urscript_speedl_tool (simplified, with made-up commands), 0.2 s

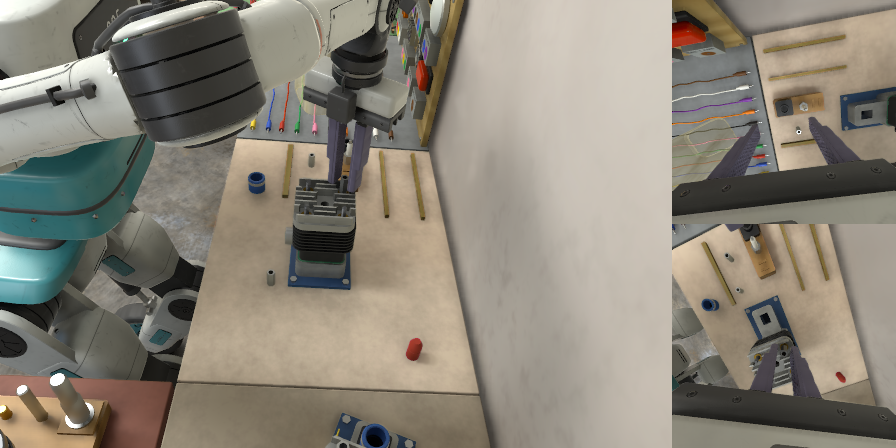R 52 480 582, 0 100 0, 86 0 -51, 22. L 60 505 840, 0 100 0, -2 0 -100, 86. Base. Camera 644, 6 70 71, 100 -8 0

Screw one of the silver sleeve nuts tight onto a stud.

right: speedl(in_tool([0.000, 0.000, 0.000, 0.00, 0.01, -1.94]), a=5)
right: rq_move(211)
left: speedl(in_tool([0.000, 0.000, 0.000, 0.00, 0.00, 0.00]), a=5)
left: rq_move(84)
set_base([0.000, 0.000, 0.00])
